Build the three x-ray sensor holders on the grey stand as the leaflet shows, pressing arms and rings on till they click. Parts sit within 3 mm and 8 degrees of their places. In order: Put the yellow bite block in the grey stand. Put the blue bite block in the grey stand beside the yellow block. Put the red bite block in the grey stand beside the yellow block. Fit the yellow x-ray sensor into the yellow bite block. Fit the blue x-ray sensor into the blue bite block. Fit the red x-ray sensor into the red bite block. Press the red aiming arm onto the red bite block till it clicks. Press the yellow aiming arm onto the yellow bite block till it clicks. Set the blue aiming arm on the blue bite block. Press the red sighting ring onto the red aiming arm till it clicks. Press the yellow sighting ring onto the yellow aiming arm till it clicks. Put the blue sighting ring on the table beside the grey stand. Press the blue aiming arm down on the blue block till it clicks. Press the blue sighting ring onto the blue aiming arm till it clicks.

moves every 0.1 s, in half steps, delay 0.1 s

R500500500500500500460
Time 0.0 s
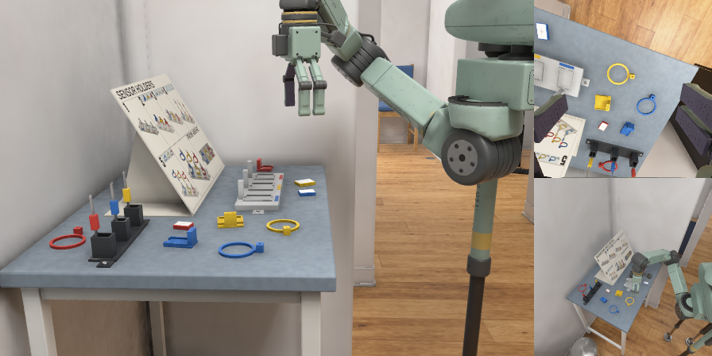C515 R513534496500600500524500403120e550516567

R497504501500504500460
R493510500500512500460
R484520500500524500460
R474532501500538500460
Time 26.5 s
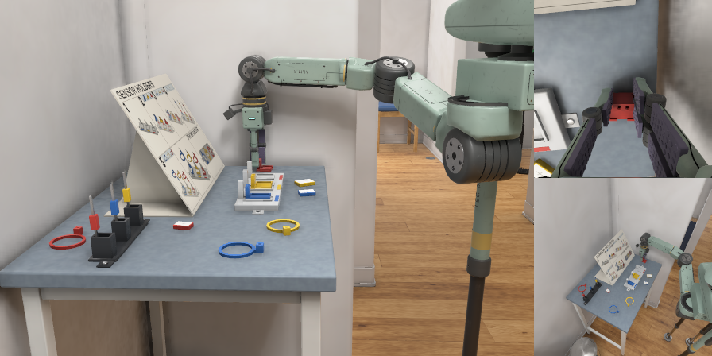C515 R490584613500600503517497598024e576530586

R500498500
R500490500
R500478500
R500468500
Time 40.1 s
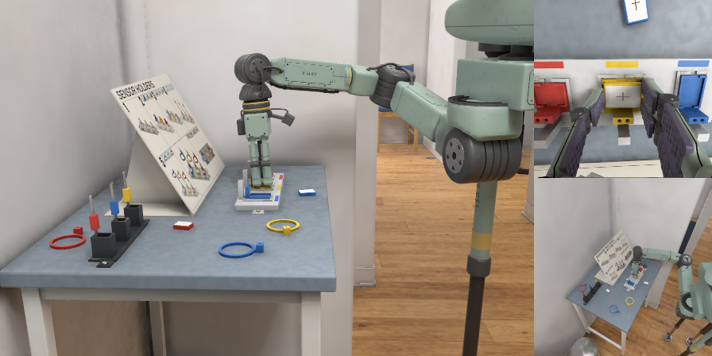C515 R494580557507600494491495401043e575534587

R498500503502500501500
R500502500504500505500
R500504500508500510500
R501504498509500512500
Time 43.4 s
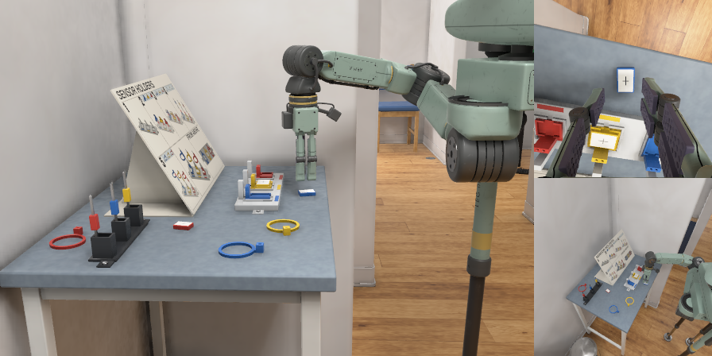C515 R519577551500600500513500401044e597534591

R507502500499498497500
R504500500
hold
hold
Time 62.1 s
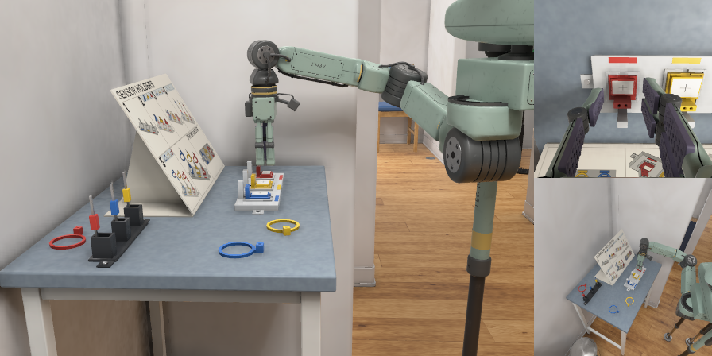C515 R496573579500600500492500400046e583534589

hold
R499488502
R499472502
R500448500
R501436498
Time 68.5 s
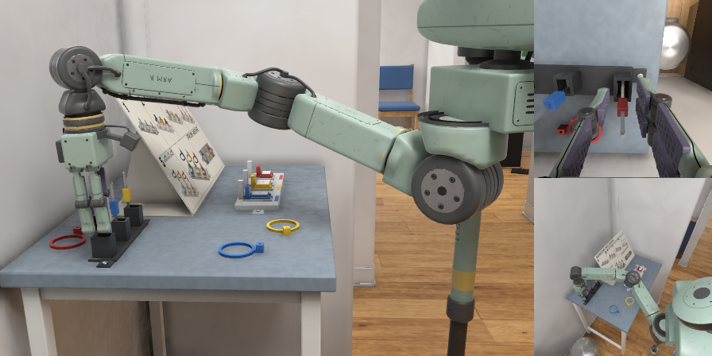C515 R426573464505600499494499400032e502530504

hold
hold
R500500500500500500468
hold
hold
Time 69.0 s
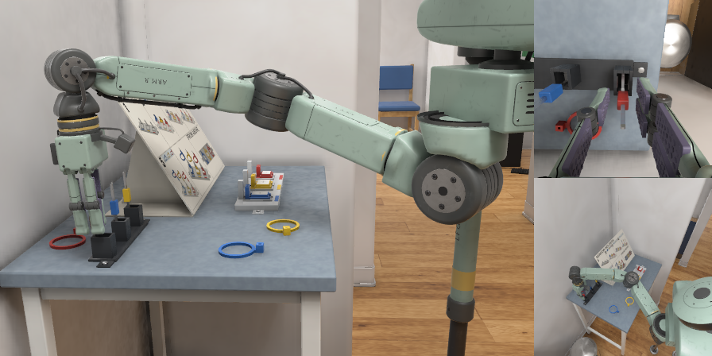C515 R424573465505600499494500400032e501531503

hold
hold
hold
hold
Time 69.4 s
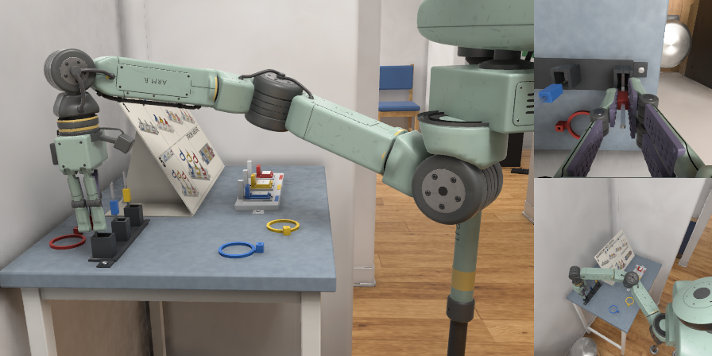C515 R424574465505600499494499400012e501531503

hold
hold
hold
R500498500
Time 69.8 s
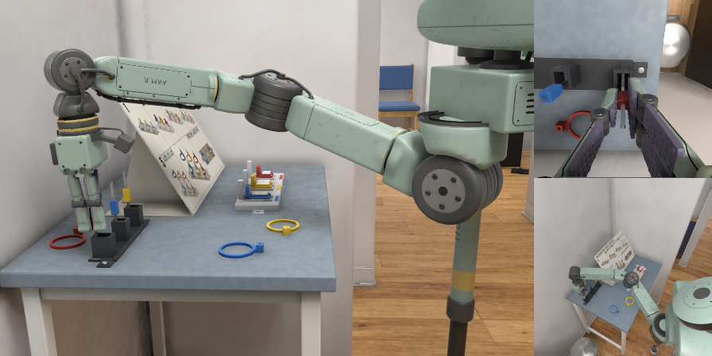C515 R424574465505600499494499400011e501531503

R500490500
R500480500
R500460500
R500444500
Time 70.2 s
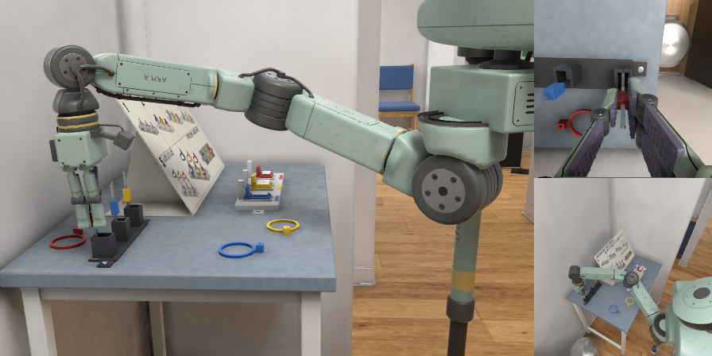C515 R424571465505600499494499400011e501530502

R500446500
R500458500
R500478500
hold
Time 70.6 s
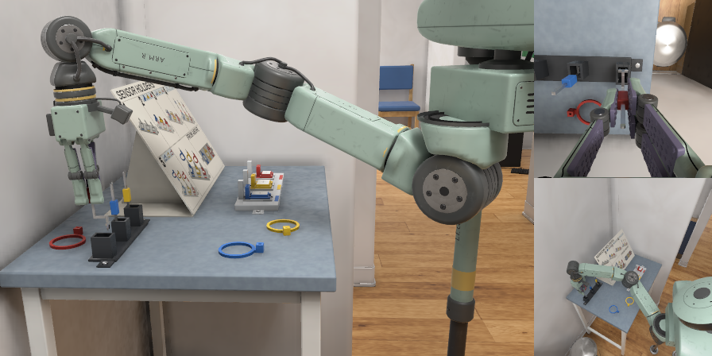C515 R424561465505600499494499400011e501525499

hold
hold
hold
R503500502500508500500
R508498507500520500500
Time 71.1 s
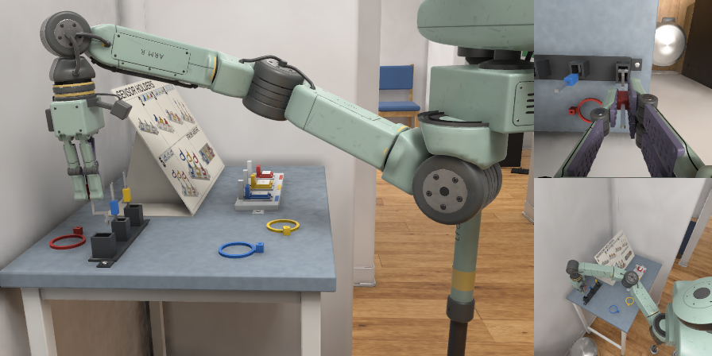C515 R424560465505600499493499400011e501525498

R513496517500538500500e519486518
R520494526500554500500
R527492532500572500500
R531490537500584500500
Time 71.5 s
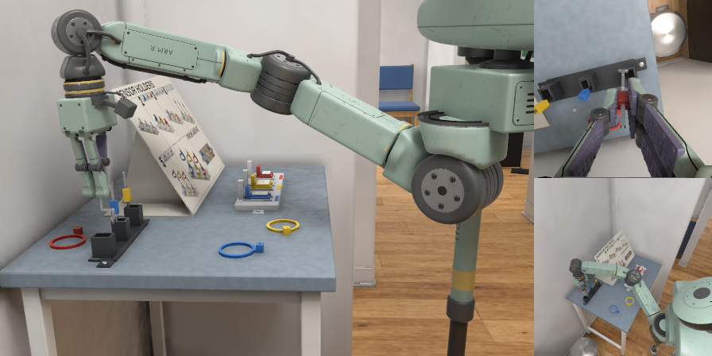C515 R427559469504600498462500407011e504523502

R532490540500588500500
R533490538500588500500
R535490539501592498500
R535490539501590498500e542490532
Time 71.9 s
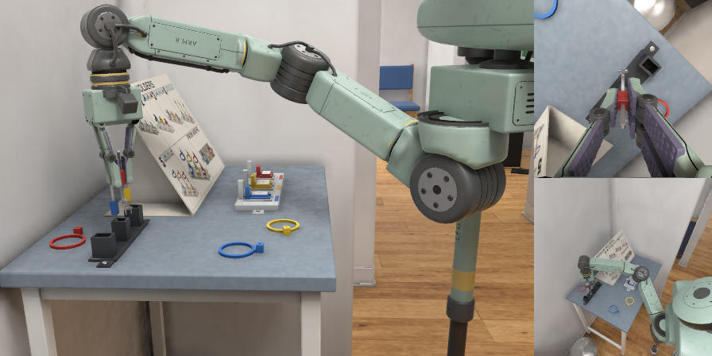C515 R435557477502600496413499450011e514519511

R532490540501590498500e542494532
R532492540500590500500e539500532
R532490540500590500500e538500530
R532490540501590498500e534510529
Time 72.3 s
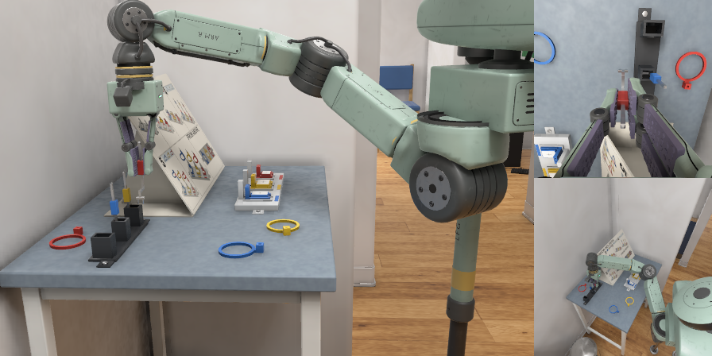C515 R442555485499600496401500515011e523517518

R533490538501590498500e531514530
R533492538501590498500e532514528
R534492541501592498500e530518527
R534490541501590498500e530516525
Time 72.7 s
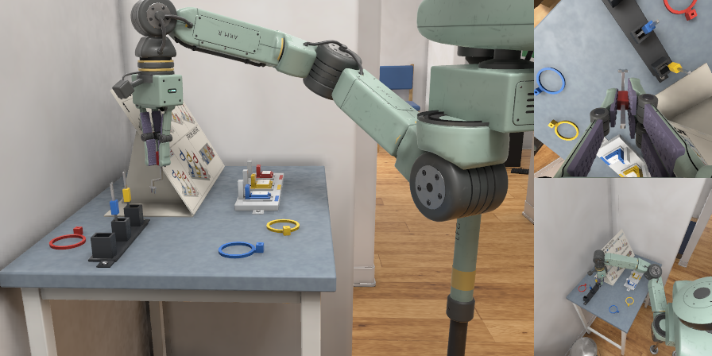C515 R449553494497600498432500573011e531519524

R529490541501590498500e531506518
R524490542501592498500e527502514
R517492545501592498500e519504511
R511492548500590500500e511506509
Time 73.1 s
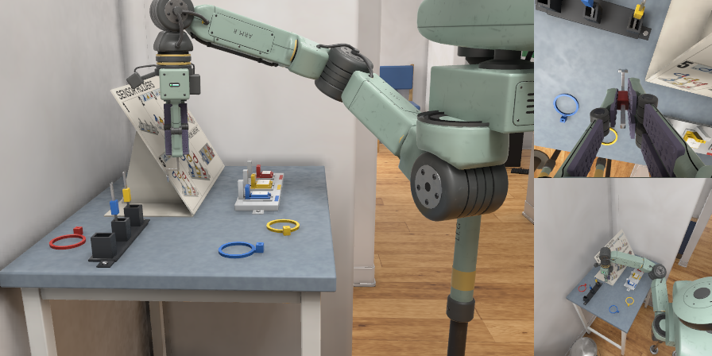C515 R455551504497600500500500600011e538521529

R504490551500590500500e511500504
R502490552501590498500e506498501
R500490551501590498500e500498500
R499492553501592498500e501498498
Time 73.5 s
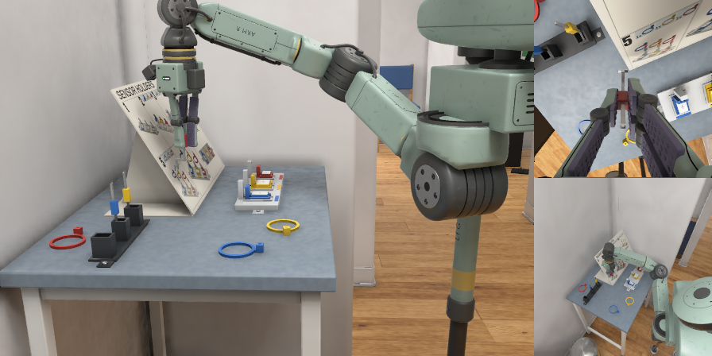C515 R456549514498600501555500583011e539521530

R499492553500592500500e498500499
R499490553502592501500e496502500
R500490551503590499500e494500499
R500490551501590498500e493498496
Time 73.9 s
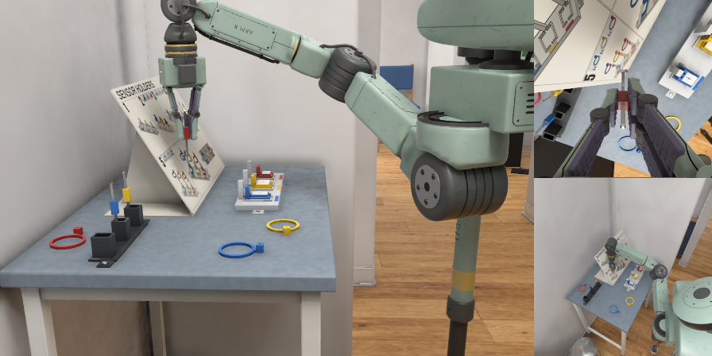C515 R456547525499600502595500530011e539522530

R499492553500592500500e491498495
R500492551502590501500e494494494
R498490550503588499500e488498493
R499490553501590498500e485498491
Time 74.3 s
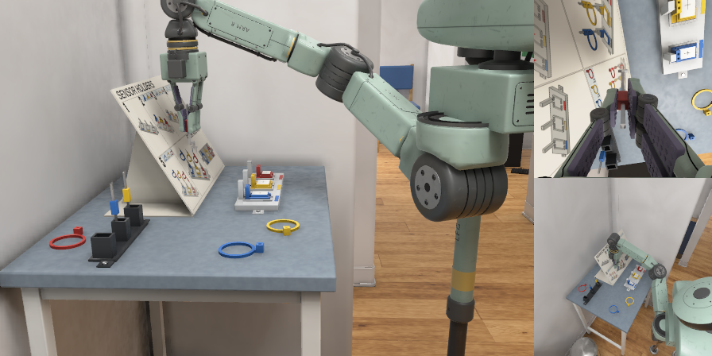C515 R456544538501600502590500457011e536521528

R497492552500592500500
R500492551502590501500
R501492542502576501500
R499492537502562501500
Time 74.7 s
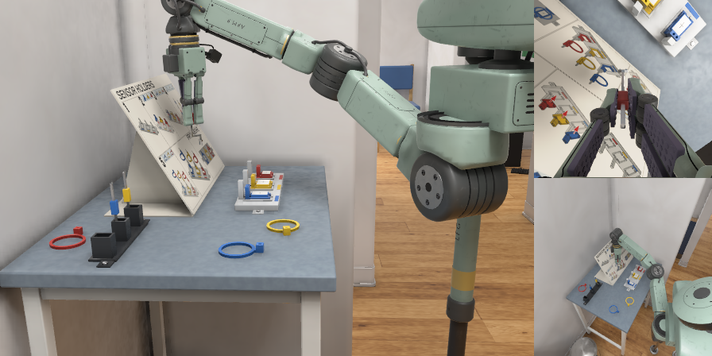C515 R456543547502600500552499415011e534520526

R499494525500544500500
R499498513500526500500
R500500507503512499500
R500500504503506499500
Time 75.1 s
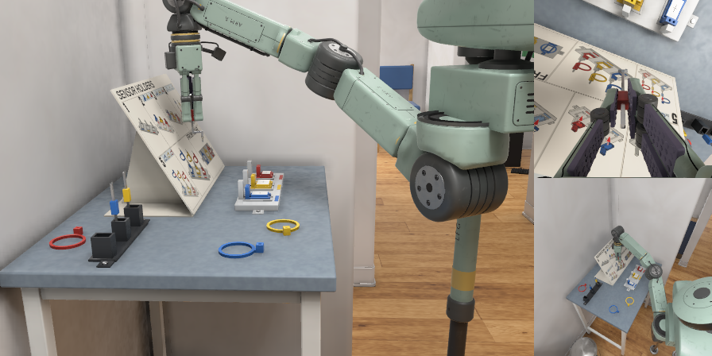C515 R455542552502600500526499403011e531519524

R500500500500502500500
hold
hold
B500500499
B501504491
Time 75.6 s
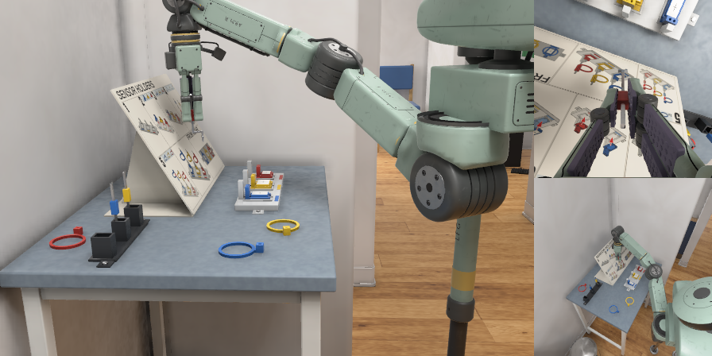C515 R456542552502600500524500403011e531519524

B504511476
B508519458
B512526444
B513529438
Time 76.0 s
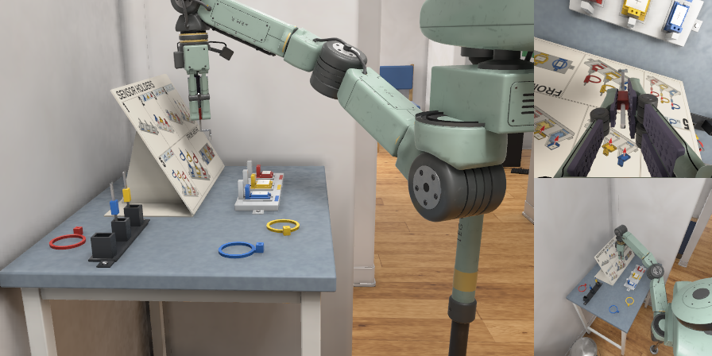C515 R461542559502600500518500402011e535519526

B514530435
B513528439
B511524448
B507517463
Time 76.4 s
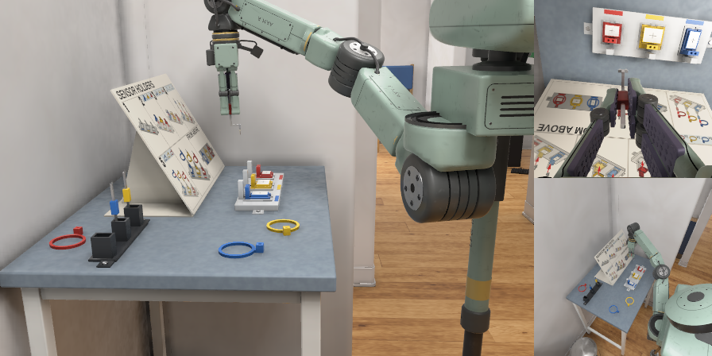C515 R478542575502600500499500400011e544519529

B504510478
hold
hold
hold
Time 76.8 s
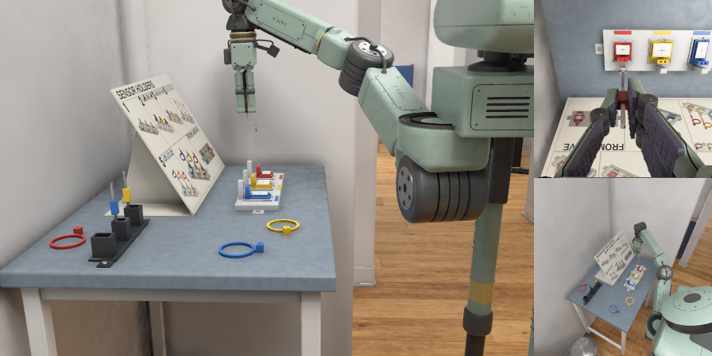C515 R485542580502600500492500400011e548519530

hold
hold
R500512500
R502530501
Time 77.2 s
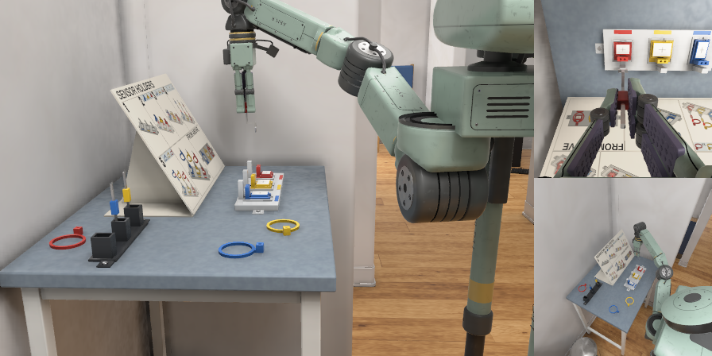C515 R485543580502600500492500400011e549519530

R503552502
R503562502
R503552502
R502534501
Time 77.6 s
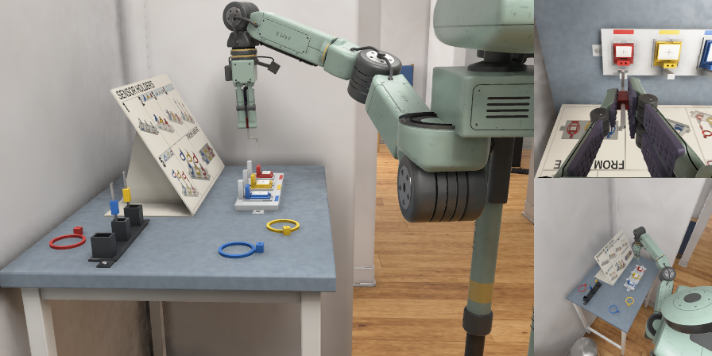C515 R486553581502600500492500400011e553523532

R500518500
R500508500
hold
hold
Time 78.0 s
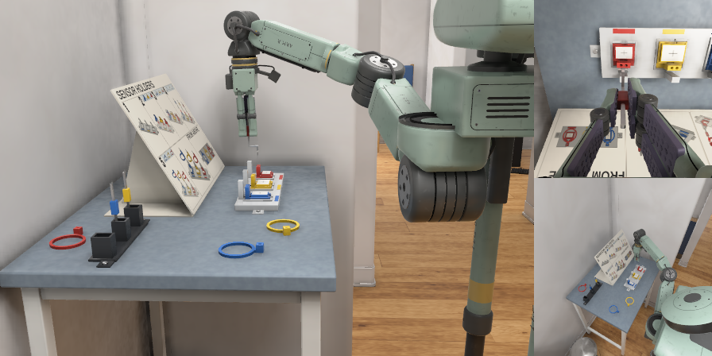C515 R486557581502600500492500400011e555526534

hold
R500506500500502500500
R500512500
R503518499
R503522499
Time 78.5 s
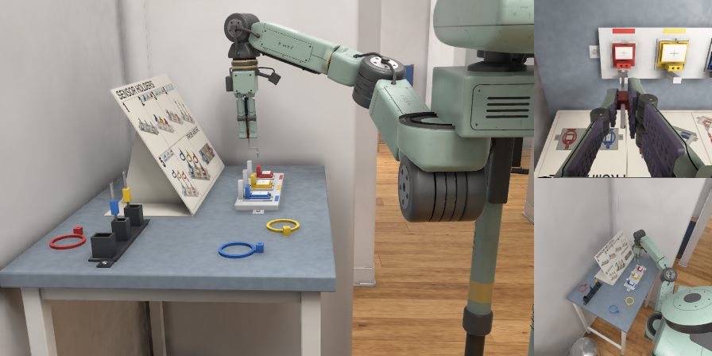C515 R486559581502600500491500400011e557527534

R501522498
R501520498
R500514500
R502510501
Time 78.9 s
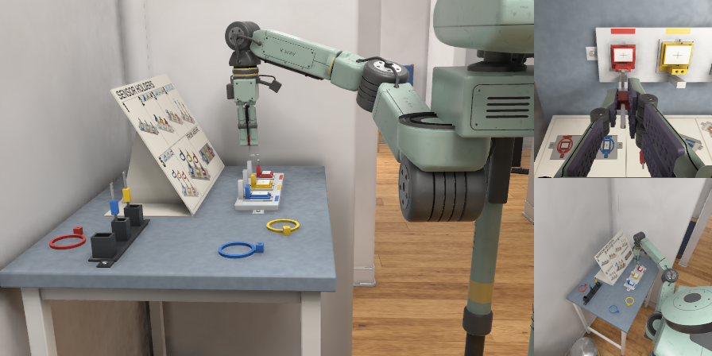C515 R486563580502600500491500400011e558529535

R500510500
R503512499
R503510499
R502506501
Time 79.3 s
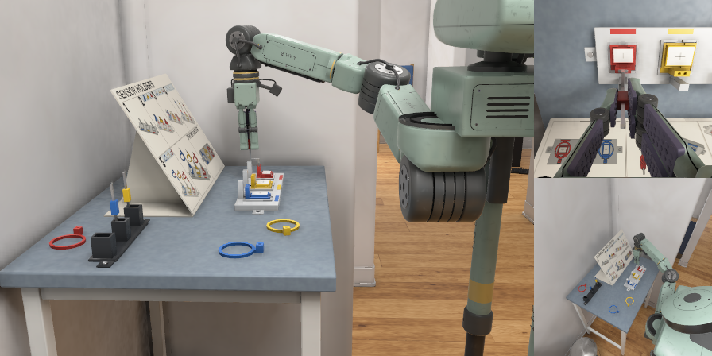C515 R487565580502600500491500400011e559530535

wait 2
R502506501
R502508501
R504512500
R504518500
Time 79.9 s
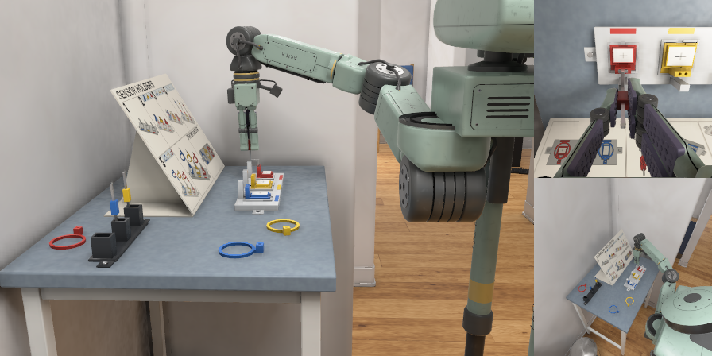C515 R487566580502600500491500400011e559530535

R504524500
R506528501
R506530501
R506532501
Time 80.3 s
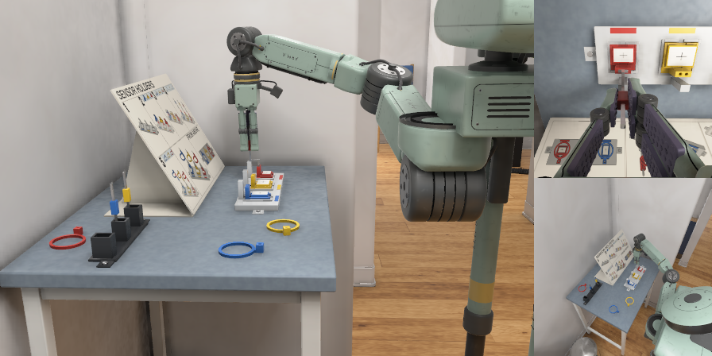C515 R487566580501600501492501400011e560530536

hold
hold
R506524501
R503516502498500499500
R502508501
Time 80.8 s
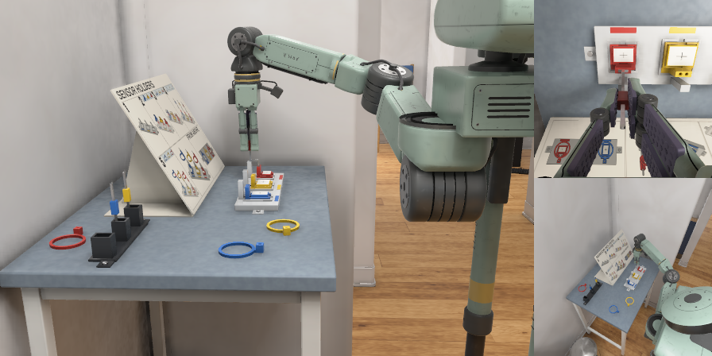C515 R487566580500600501492501400011e561530536

R500500500500502500519
R500498500
R500498500502500501500
hold
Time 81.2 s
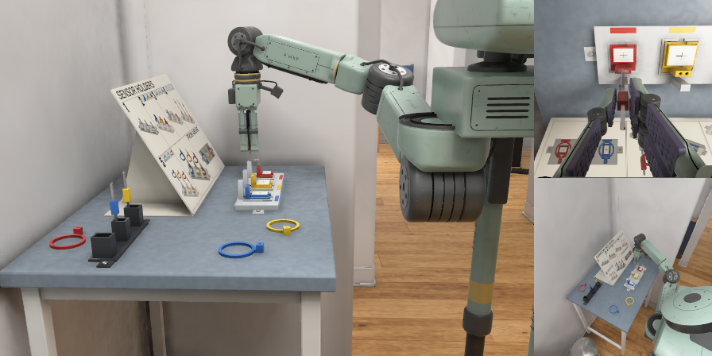C515 R487566580500600501491501400019e561530536

R500500500
hold
R502500501
R510496499
R522490499
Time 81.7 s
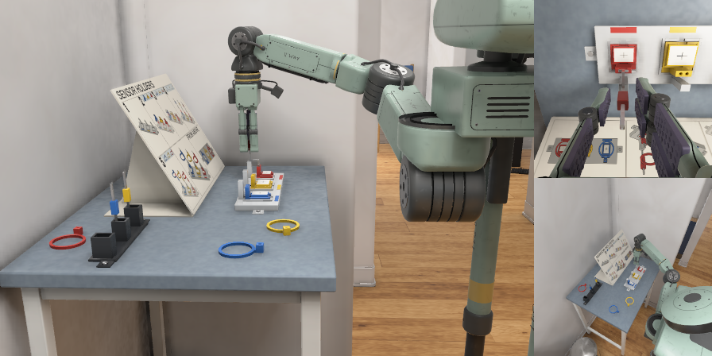C515 R487566580500600501491501400030e561530536

R536482498
R547476495
R543480495
R527486497
